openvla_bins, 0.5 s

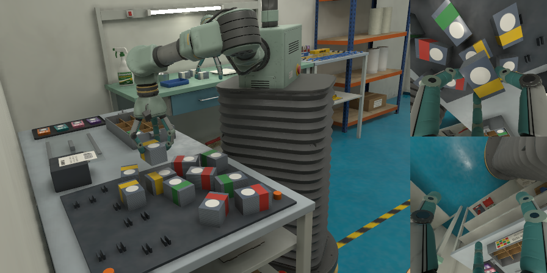R 37 -308 1662, 7 94 34, -55 32 -77, 142, tips 0 -82 147, 71 41 147, -71 41 147. L -146 25 971, 8 94 34, -83 25 -50, 60, tips 0 42 147, 30 -20 146, -29 -21 146. Base. Camera 478, -8 -94 -34

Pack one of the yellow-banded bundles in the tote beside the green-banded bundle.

128 128 128 128 128 128 255 128 128 128 128 128 128 128 128 128 106 99 213 129 130 129 81 128 128 128 129 129 127 127 129 127 128 128 128
